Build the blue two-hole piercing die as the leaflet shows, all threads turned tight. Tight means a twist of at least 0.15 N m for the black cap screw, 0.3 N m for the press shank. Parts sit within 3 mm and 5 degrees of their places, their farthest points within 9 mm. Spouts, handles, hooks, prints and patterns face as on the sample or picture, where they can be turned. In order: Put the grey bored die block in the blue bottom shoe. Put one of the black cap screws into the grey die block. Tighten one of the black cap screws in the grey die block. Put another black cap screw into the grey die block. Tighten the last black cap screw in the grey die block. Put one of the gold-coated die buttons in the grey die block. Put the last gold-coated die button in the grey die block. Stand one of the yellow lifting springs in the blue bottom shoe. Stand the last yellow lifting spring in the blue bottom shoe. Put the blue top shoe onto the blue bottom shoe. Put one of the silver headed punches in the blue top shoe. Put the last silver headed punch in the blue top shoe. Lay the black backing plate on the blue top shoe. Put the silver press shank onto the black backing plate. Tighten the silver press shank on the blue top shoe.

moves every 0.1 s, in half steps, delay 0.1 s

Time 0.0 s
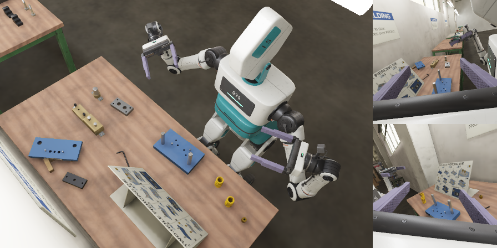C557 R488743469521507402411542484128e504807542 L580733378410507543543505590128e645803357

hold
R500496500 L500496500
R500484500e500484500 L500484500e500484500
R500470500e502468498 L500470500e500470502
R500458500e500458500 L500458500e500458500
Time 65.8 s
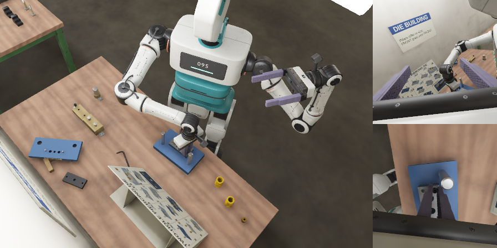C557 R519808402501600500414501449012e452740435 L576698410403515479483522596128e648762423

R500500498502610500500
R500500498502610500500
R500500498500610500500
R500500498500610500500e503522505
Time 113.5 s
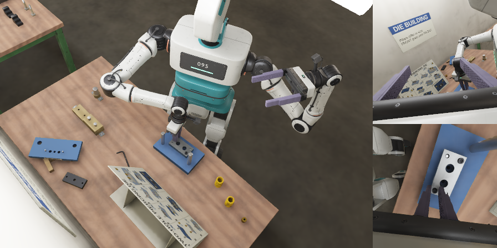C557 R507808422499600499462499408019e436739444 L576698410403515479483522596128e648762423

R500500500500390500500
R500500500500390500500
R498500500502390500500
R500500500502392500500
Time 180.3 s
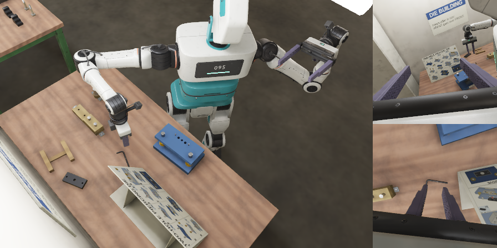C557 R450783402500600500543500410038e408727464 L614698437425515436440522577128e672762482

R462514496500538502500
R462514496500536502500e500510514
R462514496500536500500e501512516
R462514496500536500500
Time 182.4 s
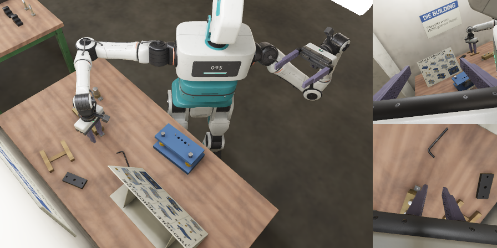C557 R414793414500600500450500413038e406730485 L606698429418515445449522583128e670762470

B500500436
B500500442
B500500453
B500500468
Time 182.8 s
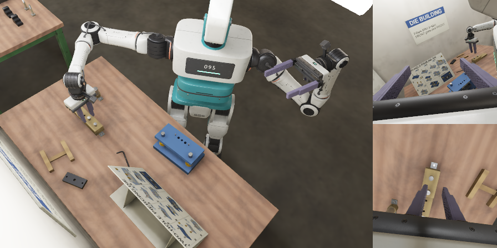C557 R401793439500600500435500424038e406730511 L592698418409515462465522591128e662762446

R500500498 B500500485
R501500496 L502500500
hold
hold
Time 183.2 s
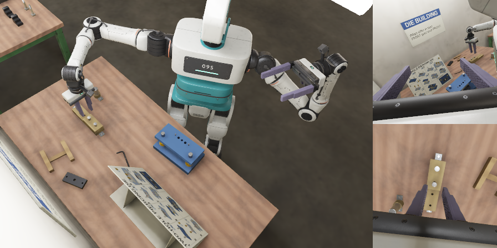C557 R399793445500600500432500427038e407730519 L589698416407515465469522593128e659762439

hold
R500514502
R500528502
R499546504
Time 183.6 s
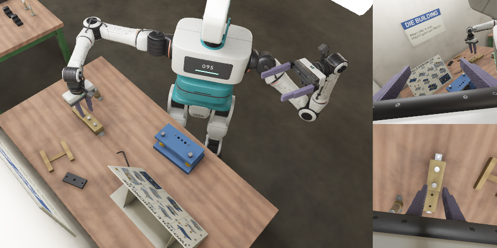C557 R399794445500600500432500427038e407730519 L589698416407515465469522592128e659762439

R499558504500502500500
R499550504
R500532502
R500514500
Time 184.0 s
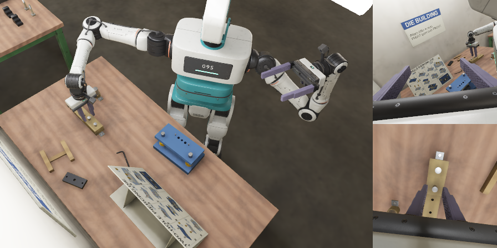C557 R398805446500600500431501427038e407730519 L589698416407515465469522592128e659762439

hold
hold
R500500500500500500462
hold
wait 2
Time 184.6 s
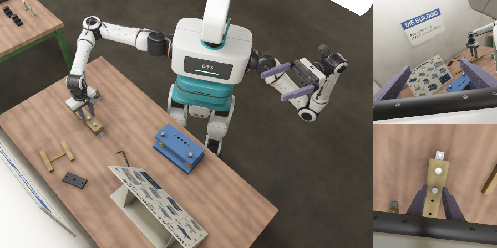C557 R398807446500600500431500427038e407730519 L589698416407515465469522592128e659762439

hold
hold
R500498500
R500486500
R500470498
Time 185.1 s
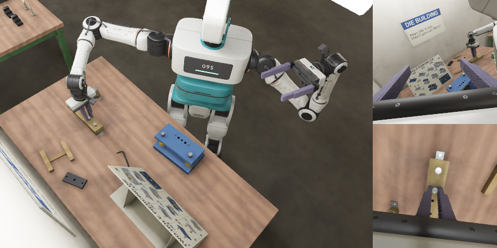C557 R398806446500600501431501427014e407730519 L589698416407515465469522592128e659762439

R500458500
R502452500
R509444497
R521438494500500500500
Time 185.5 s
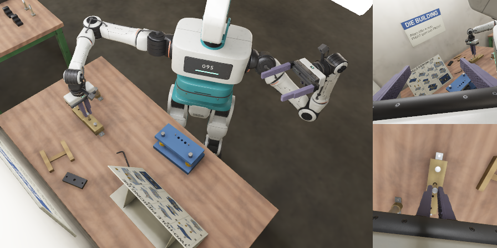C557 R399797446500600500431500427014e407729520 L589698416407515465469522592128e659762439

R551444486
R578454481500498502500
R593458477
R595460476
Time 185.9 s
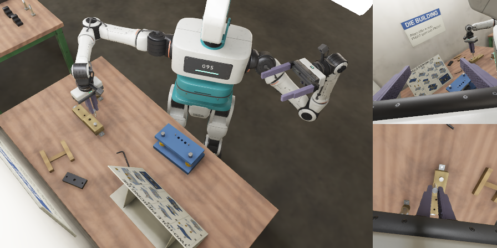C557 R412785442499600500432499427014e406729517 L589698416407515465469522592128e659762439

R596464474498500498500
R596468474498498500500
R597472476
R600474475e496474426
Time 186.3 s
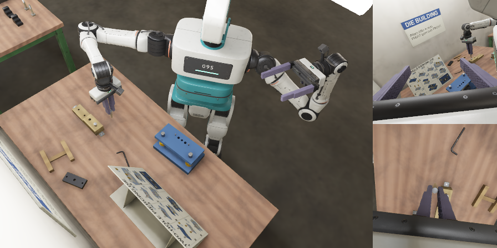C557 R433777437498600499432497426014e404726506 L589698416407515465469522592128e659762439

R600478473498500500500e502464419
R600484473
R602488475
R602490473498498498500
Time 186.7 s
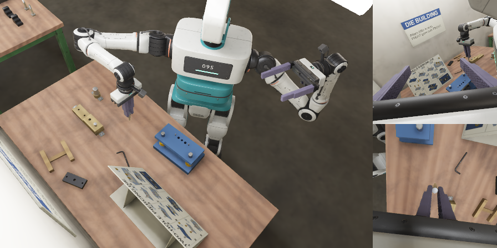C557 R455773431497600498433497426014e404719488 L589698416407515465469522592128e659762439

R602494473498498500500
R604496475e546464398
R602498473498500500500e555464402
R602500473e563470407
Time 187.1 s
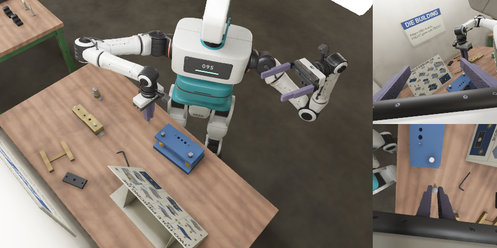C557 R475771426497600497433496426014e412711464 L589698416407515465469522592128e659762439

R602504473498498500500e570476411
R600508473e577480418
R596518474
R585528478498498500500
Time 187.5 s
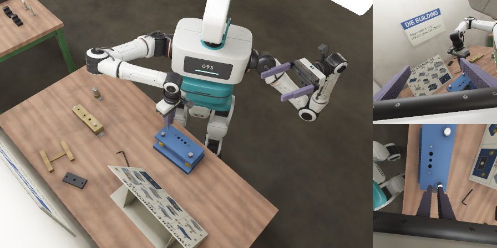C557 R500773419496600496434495425014e428705444 L589698416407515465469522592128e659762439

R553532485
R524530492
R505518497498500498500
hold
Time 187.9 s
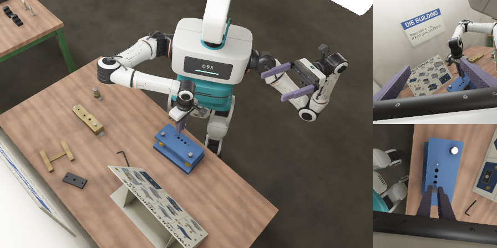C557 R510779416496600496435494425014e439706434 L589698416407515465469522592128e659762439

hold
hold
R500512498
R499524496
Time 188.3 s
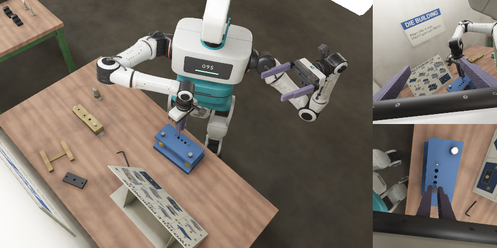C557 R510780416496600495434494425014e439707434 L589698416407515465469522592128e659762439

R498526498
R498524498
R500528500
R500530500
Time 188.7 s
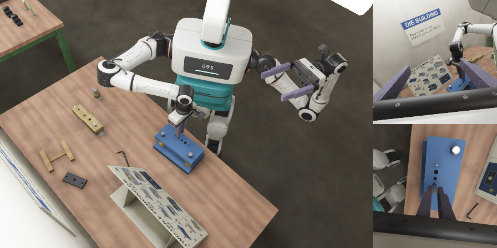C557 R510785415496600495434494425014e439710433 L589698416407515465469522592128e659762439

R498532498
R498532498
R498536498
R498534498
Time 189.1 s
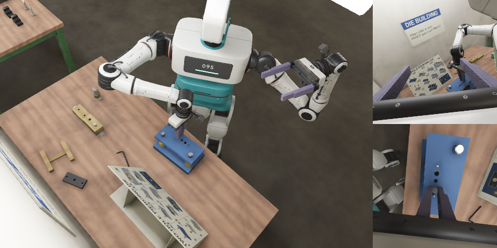C557 R510792415496600495434494425014e439713432 L589697416407515465469522592128e659762439

R498526498
R498520498
R498522498
hold
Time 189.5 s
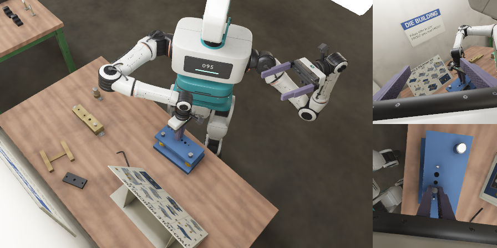C557 R509795415496600495434494425014e439715432 L589697417407515465469522592128e659762439

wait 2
R500516500
R500512500
R500506500
R500500500502500500510
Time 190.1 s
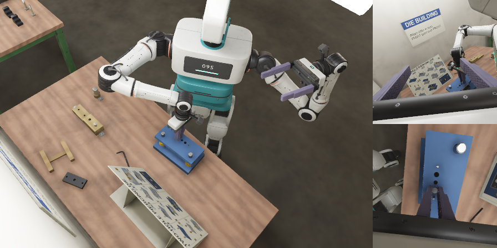C557 R509795415496600495434494425014e439715432 L589698416407515465469522592128e659762439

hold
hold
hold
R500496500
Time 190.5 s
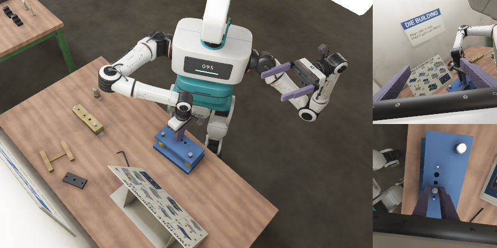C557 R509795415496600496435494425024e439715432 L589697416407515465469522592128e659762439

R500482500
R495468503
R468458509500502498500e467474529
R434454515500504498500
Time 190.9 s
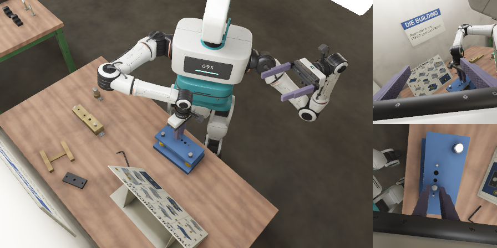C557 R508790416496600496434495425024e439714433 L589698416407515465469522592128e659762439

R411458519500504498500
R403468522502504500514
R399476521502506500500
R397482521502506500500
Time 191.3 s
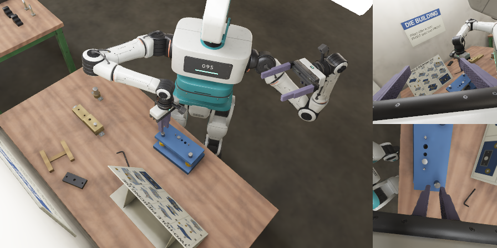C557 R491782419498600496432495427024e423711448 L589697416407515465469522592128e659762439

R395488521502504500500
R395492521502504500500
R395498521502506500500
R395502521502506500500
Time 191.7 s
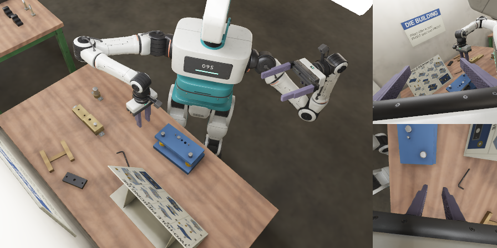C557 R466779425499600497429497430038e409715470 L589698416407515465469522592128e659762439

R395508521502504500500
R397512523502504500500
R397518521502506500500
R397522519502506500500
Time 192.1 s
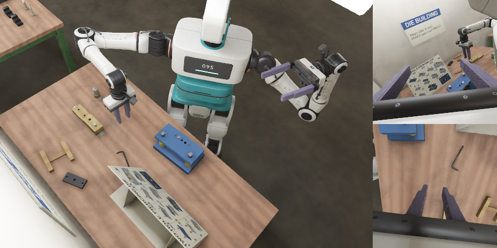C557 R443781430500600498426498432038e404722492 L589698416407515465469522592128e659762439

R399528521502504500500
R401532520502504500500
R406536518500504502500
R412536517500504502500
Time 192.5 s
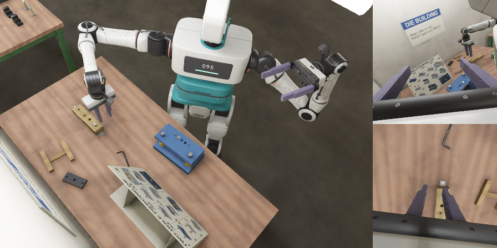C557 R421787434501600500424500435038e404726506 L589697416407515465469522592128e659762439

R433528515500504500500e506510523
R458518509e504508511
R479506503e503504505
Re502500500
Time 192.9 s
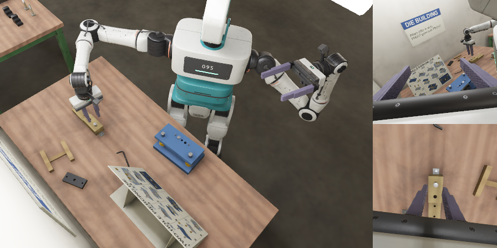C557 R408793437501600500423500437038e405728512 L589698416407515465469522592128e659762439

R500500500
hold
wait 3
R502500498
hold
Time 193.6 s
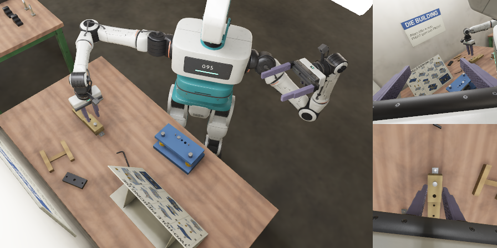C557 R407793437500600499423500437038e405728512 L589698416407515465469522592128e659762439

hold
hold
R500514500
R500530500
R500548502
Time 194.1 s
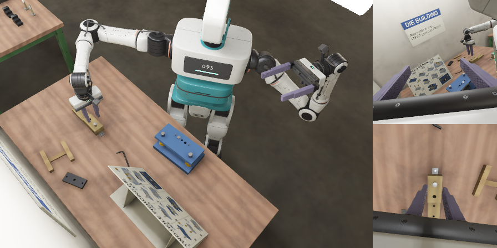C557 R408794437500600499423500437038e405728512 L589698416407515465469522592128e659762439

R500558502
R498548500
R500532500
R500516500
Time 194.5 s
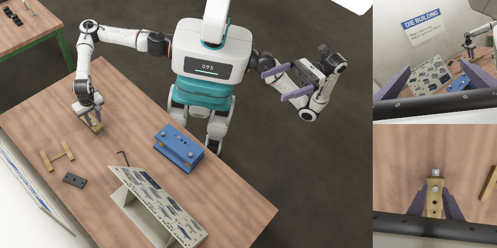C557 R408805437500600500423500437038e405728511 L589698416407515465469522592128e659762439

hold
hold
R500500500500500500462
hold
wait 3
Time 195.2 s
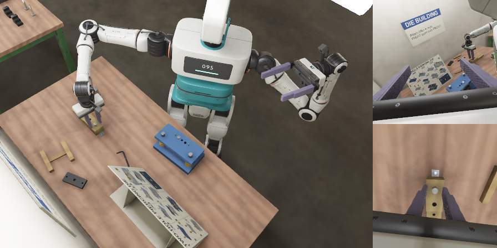C557 R408807437500600500423500437038e405728511 L589698416407515465469522592128e659762439

hold
hold
hold
R500496500
R500484500
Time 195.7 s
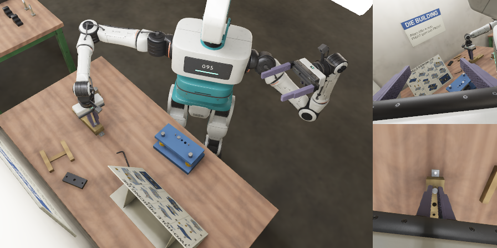C557 R408807437500600500423500437014e405728511 L589698416407515465469522592128e659762439

R500472500
R500460500
R502450498
R509444495
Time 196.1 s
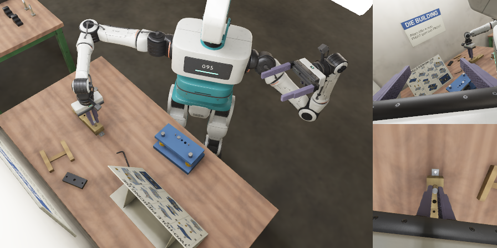C557 R408801437500600499423500437014e405728512 L589698416407515465469522592128e659762439

R518442487
R546452469502502502500
R571466453
R582474445e496482430
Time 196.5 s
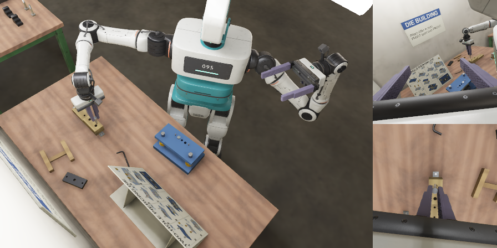C557 R413789433500600499422499437014e404727508 L589697416407515465469522592128e659762439

R586476446498500500500e498474427 Le498500500
R590476450e503472425
R591478455498502500500e507476426
R595480457498502500500e514472421
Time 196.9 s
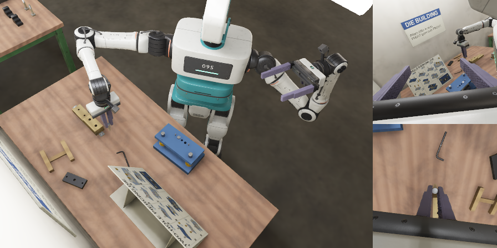C557 R432784422499600499422498437014e404722491 L589698416407515465469522592128e659762439

R596482462e517474422
R597484468498500500500e524478421
R600486473498500500500e530474422
R600486475498502500500
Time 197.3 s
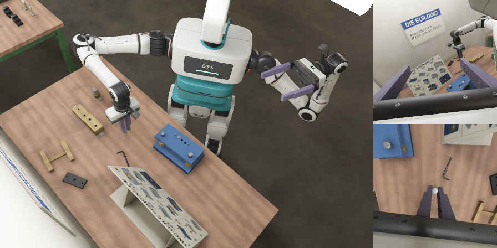C557 R453780413498600498421497438014e408716473 L589697416407515465469522592128e659762439

R601488479498502500500
R602492483
R604492487498500500500
R605494492
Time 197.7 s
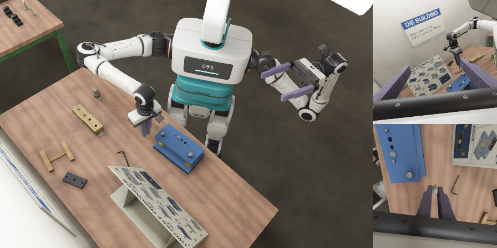C557 R475777408497600497421496439014e417711455 L589698416407515465469522592128e659762439

R604496498498502500500
R603498503e571476439
R602500507498500500500
R600500509498500500500
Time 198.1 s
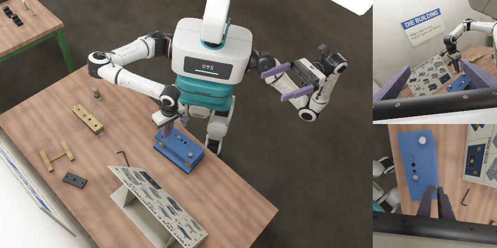C557 R498776408496600497420495440014e432707440 L589698416407515465469522592128e659762439

R592504510
R560514506
R528520501
R508514499
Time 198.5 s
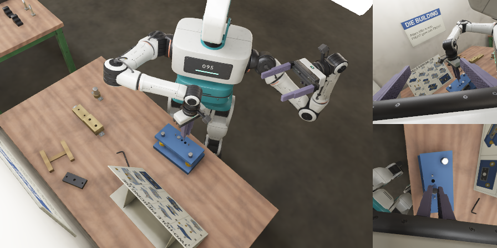C557 R516777409496600496420494440014e447705430 L589698416407515465469522592128e659762439

R500506500500500500500
hold
hold
hold
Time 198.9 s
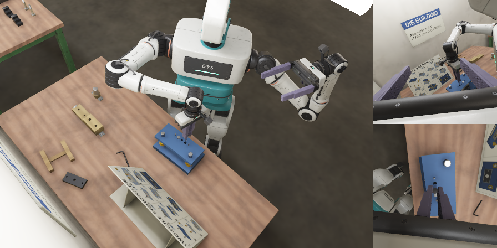C557 R518780409496600496420495440014e448706429 L589698416407515465469522592128e659762439

hold
hold
R498498502
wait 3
R502512498
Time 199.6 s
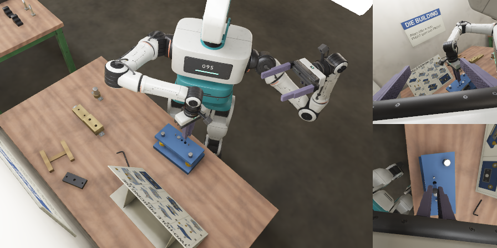C557 R518779409496600496420495440014e447706430 L589698416407515465469522592128e659762439

R502526498500500498500
R500528498
R498524500500500498500
R498528500
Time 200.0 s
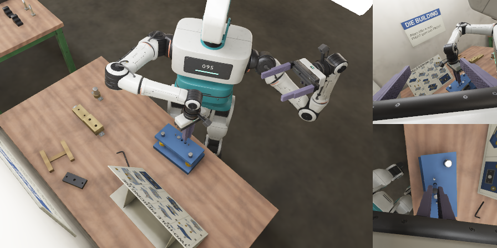C557 R518784409497600496420495440014e447708429 L589698416407515465469522592128e659762439

R498532500
R500532498
R500532498
R498534498
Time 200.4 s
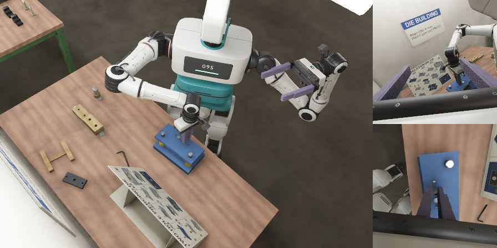C557 R518790409498600496420496440014e447711428 L589697416407515465469522592128e659762439

R498532498
R500524500
R498522500
R498524500
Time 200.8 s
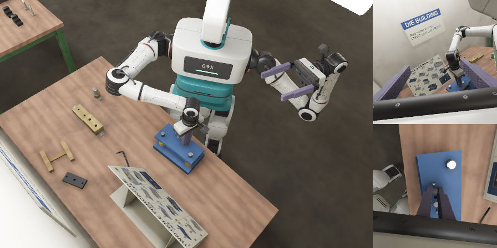C557 R517795409497600496420495440014e447714428 L589697416407515465469522592128e659762439

hold
hold
R500518500
R500512500
R500506500
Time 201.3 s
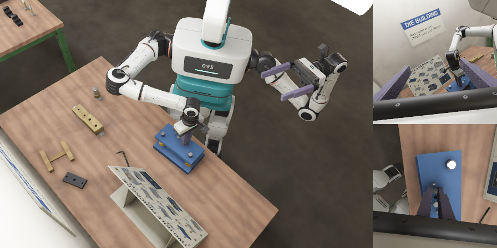C557 R517795409497600495420495440014e447714428 L589698417407515465469522592128e659762439

R500502500502500498510
R500500500
hold
hold
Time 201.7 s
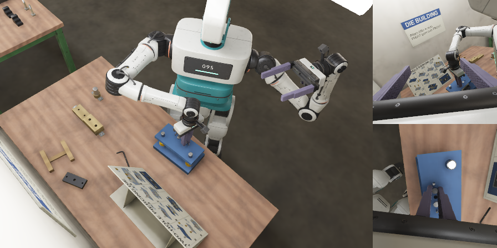C557 R518795409498600496420496440024e447714428 L589698416407515465469522592128e659762439

R500498500
R500484500
R494468499500502500500
R465462490496508501500
